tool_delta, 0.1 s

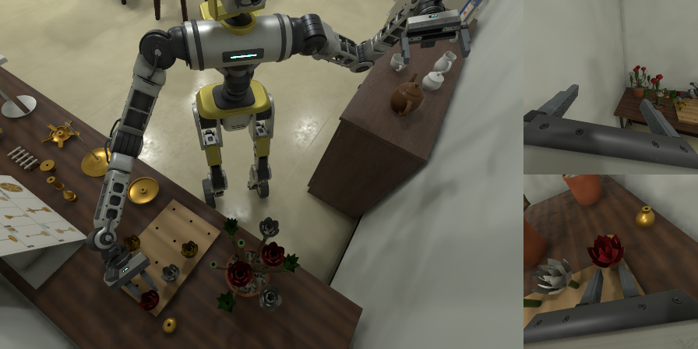R -269 859 68, 53 62 -58, -74 0 -67, 29. L 447 359 552, -16 10 -98, -91 36 18, 110. Base. Camera 918, 7 87 49, 100 -8 0

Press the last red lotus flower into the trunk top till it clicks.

R500501522500500500500 L500500500 B500500500
